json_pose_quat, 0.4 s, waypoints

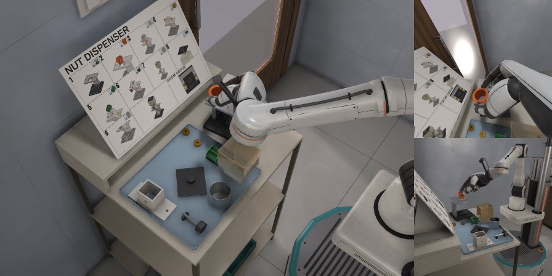R 633 175 207, 74 -2 -68, -3 -100 -1, 29, tips 21 32 176, 22 101 178, 9 64 89, -14 61 79, -31 59 72. Camera 114 838 1138, 38 -45 -81, -76 -65 0
{"arm": {"position": [0.633, 0.175, 0.207], "rotation": [0.003, 0.915, -0.016, 0.403], "gripper": 0.029, "thumb": [0.021, 0.032, 0.176], "index": [0.022, 0.101, 0.178], "middle": [0.009, 0.064, 0.089], "ring": [-0.014, 0.061, 0.079], "little": [-0.031, 0.059, 0.072]}}

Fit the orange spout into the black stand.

{"arm": {"position": [0.619, 0.106, 0.204], "rotation": [0.038, 0.911, -0.085, 0.402], "gripper": 0.014, "thumb": [0.022, 0.044, 0.174], "index": [0.023, 0.090, 0.176], "ring": [-0.015, 0.061, 0.079], "little": [-0.030, 0.059, 0.073]}}
